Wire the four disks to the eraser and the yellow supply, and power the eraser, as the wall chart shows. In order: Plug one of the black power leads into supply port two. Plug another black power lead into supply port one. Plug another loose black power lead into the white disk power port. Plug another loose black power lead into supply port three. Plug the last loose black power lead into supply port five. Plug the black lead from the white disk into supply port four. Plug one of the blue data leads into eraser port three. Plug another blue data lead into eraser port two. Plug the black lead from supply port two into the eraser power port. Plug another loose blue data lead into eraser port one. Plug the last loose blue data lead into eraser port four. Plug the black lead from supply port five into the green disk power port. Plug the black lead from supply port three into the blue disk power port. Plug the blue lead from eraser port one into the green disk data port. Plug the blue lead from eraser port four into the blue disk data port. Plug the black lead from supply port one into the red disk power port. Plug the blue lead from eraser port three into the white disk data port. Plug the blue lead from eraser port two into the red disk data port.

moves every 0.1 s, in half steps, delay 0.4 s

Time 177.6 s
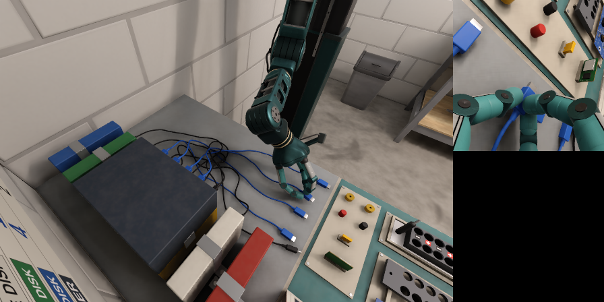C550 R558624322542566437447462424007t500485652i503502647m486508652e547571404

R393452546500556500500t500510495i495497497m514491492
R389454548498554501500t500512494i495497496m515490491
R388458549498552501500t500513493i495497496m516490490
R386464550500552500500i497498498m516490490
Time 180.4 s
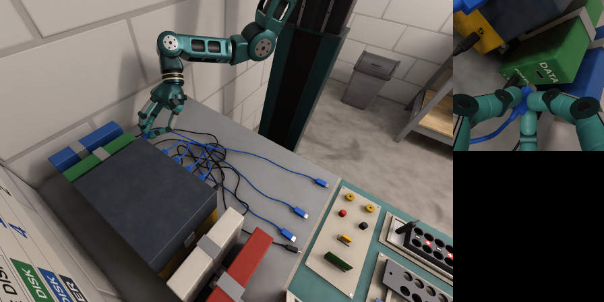C550 R446610358446566448416463540010t500484652i507504649m485508652e526568416

R497498495m506494496
R494500495m507494497
Rt500506497i499499499m508493496
Rt500508497i497498498m510492495
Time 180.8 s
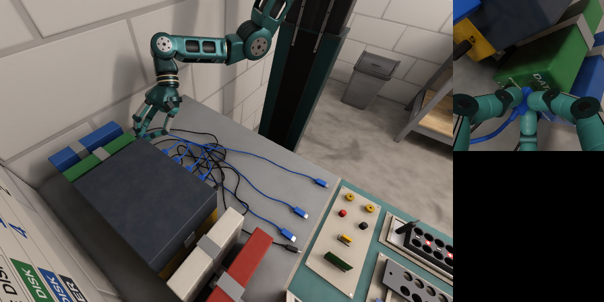C550 R444610355447566448416463539010t500484652i507504649m485509653e522566414

Rt500510496i495497497m512491494
Rt500511495i495497496m513490492
Rt500512494i495497496m514489491
Rt500513493i496498497m515489490
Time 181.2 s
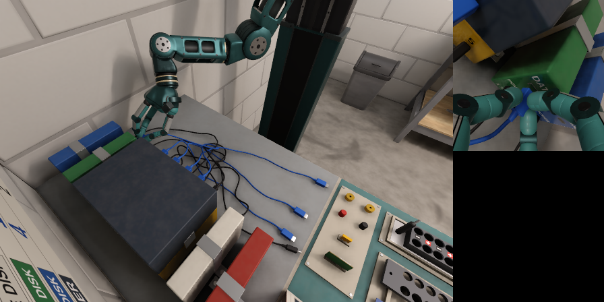C550 R444610355447566448416463539010t500484652i506504649m485508652e521566414

R496500498m515489491
R496498498500498500500t500516492i496498498m518488489
R494496495500492500500t500517491i495497497m519487488
R491498494500486500500m519487487
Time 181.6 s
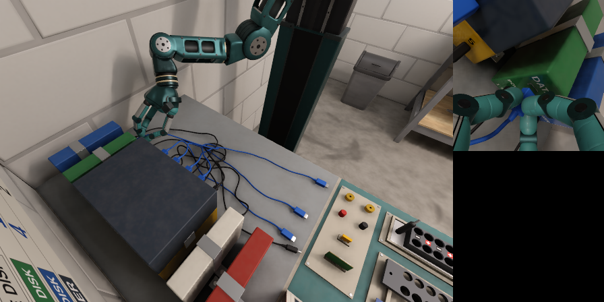C550 R444610355447566447416463539005t500485652i501500644m486508652e521566414

R489506491498484501500m519487487
R488508489498486501500m519486487
R489496488m519486488
R490488490501496502500i497498498m519486488
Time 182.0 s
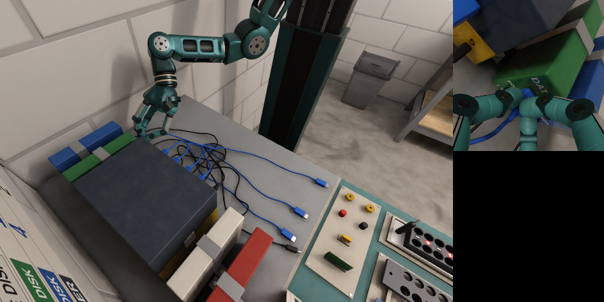C550 R443609354449567446414463536005t500485652i499500644m487508652e520565414

R492500489m519486488
R492510489i496497498m518486488
R492500489i497497498m518486488
R491492487m518486488
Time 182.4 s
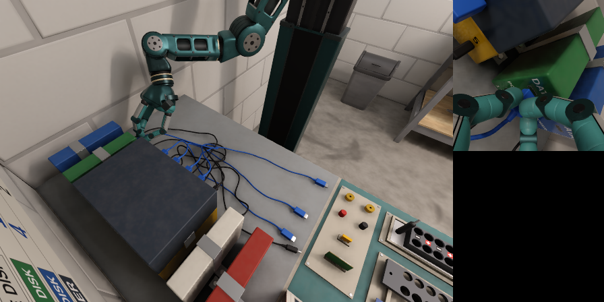C550 R443609354453567442412464529005t500485652i499499643m487508652e517563413

R491502487i497497498m518486488
R492510489i497497498m518486488
R492500489i497497498m518486488
R493492490i497497498m518486488
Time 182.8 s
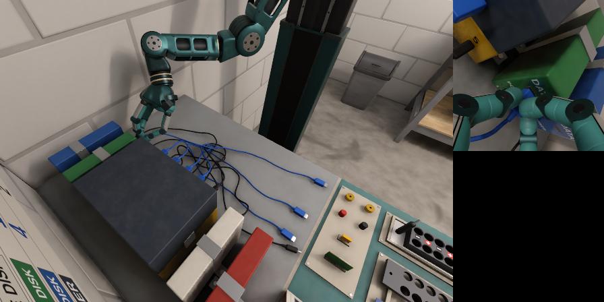C550 R443609354453567442412463528005t500485652i499499643m487508652e516563413

R493502490i497497498m518485488
R493508490i497497498m518485488
R493500490i497497498m518485488
R493494490498500501500i497497498m518485488
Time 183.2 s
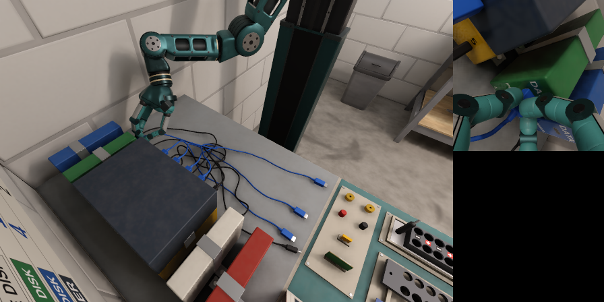C550 R442609353453567442412463528005t500485652i499499643m487508652e516563413

R492502489i497497498m518485488
R493508490i497497498m518485488
R493504490i498497498m517485488
R493500490i497497498m517485488
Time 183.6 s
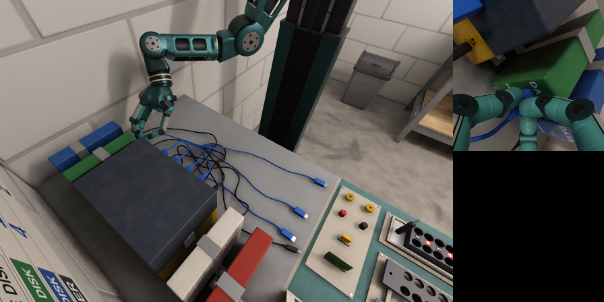C550 R442610353453567442412463528005t500485652i499499643m487508652e515563412

Ri497497498m517485488
Ri497497498m517485488
R493500490i498497498m517485488
Ri498497498m517484488
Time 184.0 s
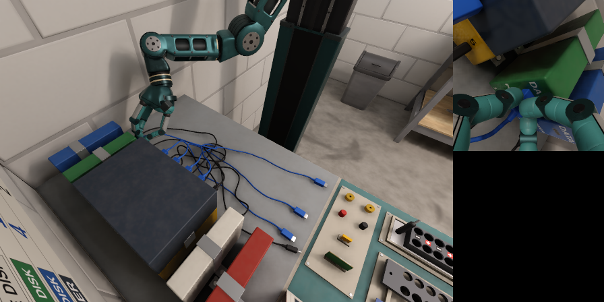C550 R442610353453567442412463529005t500485652i499499643m487508652e515563412

R494500492t500515492i501498500m514486490
R498500497t500511494i504501503m510489493
R502500503t500507496i503501502m506493496
R503498505t500502499i501500500m502498499
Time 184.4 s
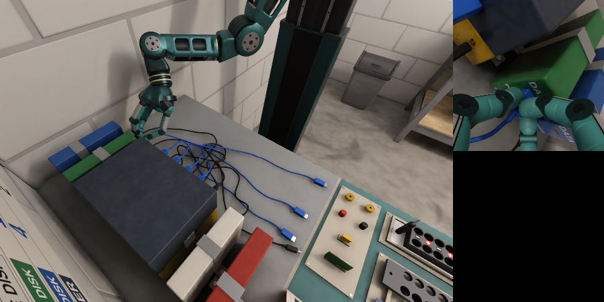C550 R442610353453567442412463529005t500485652i499499643m487508652e516563413

R507498510t500499500i499499498m499500500
R511494516t500499500i499500499
R519488523t500499500i501501500m499501500
R525476532t500498499i502501500m499501499
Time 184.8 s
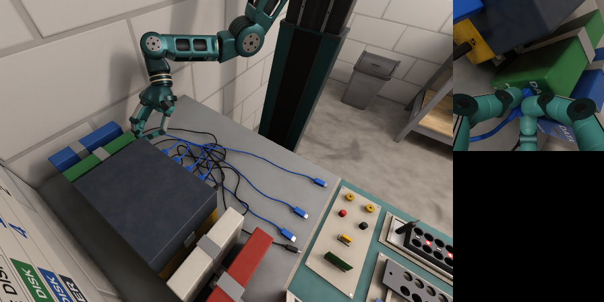C550 R442610354453566442412463529006t500484652i501501645m486508652e516563413

R525472532t500497500i507504502m497502500
R515484519t500496500i512507505m497502500
Rt500497501i513508507
R500500500i511507506
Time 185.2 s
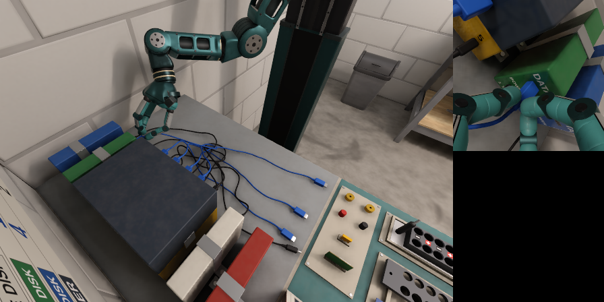C550 R445608357453566441412463529007t500482652i501500644m485509652e519565415

Ri508504504m499501500
hold
R501500502i503502501
R503500505i502501501 B502500500
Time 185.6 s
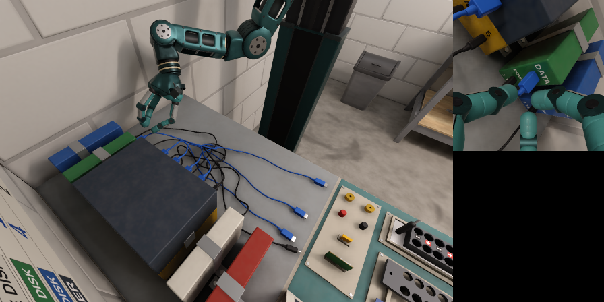C550 R448605360453566442412463529021t500478652i512507649m482511652e522567417

R507502510 B505500500
R509502513 B509500500
R511500516 B512500500
R514500520 B514500500
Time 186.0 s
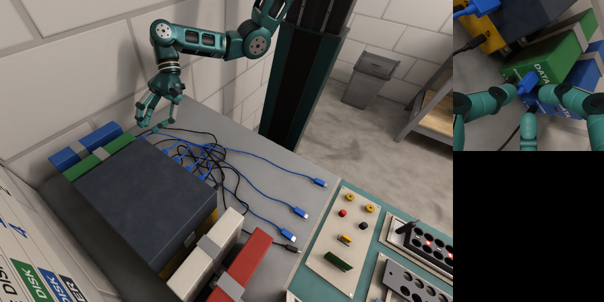C550 R448605361453566442412463529027t500478653i518511652m481511652e522567417

R515502521 B514500500
R515500521 B513500500
R514498517 B512500500
R510500515 B509500500
